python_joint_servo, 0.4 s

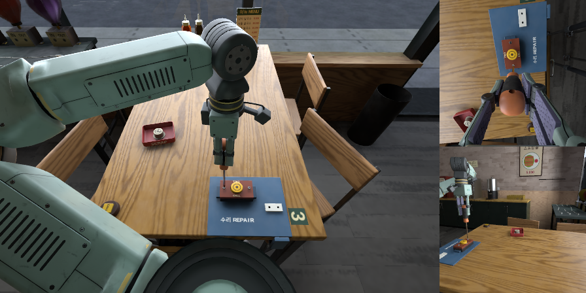R joints -70 109 68 132 61 92 31, 541 -12 208, 0 0 -100, -99 14 0, 30. Torso joints 601. Base. Head 0 50. Camera 233 0 596, 64 0 -77, 0 -100 0
arm.servo_j([-1.227, 1.908, 1.182, 2.308, 1.060, 1.612, 0.550])
arm.gripper.move(0.030)
torso.move(0.601)
base.move(0.000, 0.000, 0.000)
head.move(0.001, 0.872)

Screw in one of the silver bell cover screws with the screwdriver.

arm.servo_j([-1.240, 1.914, 1.181, 2.313, 1.057, 1.604, -0.390])
arm.gripper.move(0.022)
torso.move(0.602)
